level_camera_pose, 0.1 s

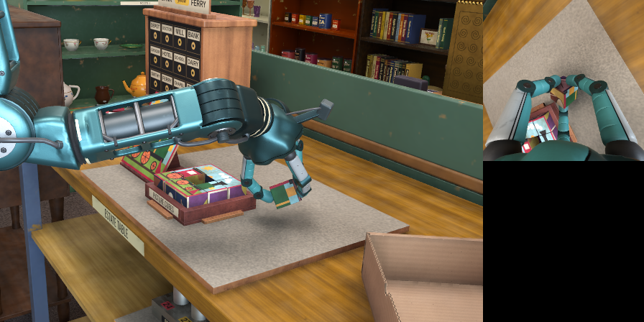R 100 331 856, 43 83 36, -37 53 -77, 32, tips 0 -14 153, 12 7 153, -39 22 153. Base. Camera 406, 1 33 95, 100 -4 0
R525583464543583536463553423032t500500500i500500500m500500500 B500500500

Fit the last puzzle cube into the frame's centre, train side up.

R524582465547585524479537410017i498499499m504497500
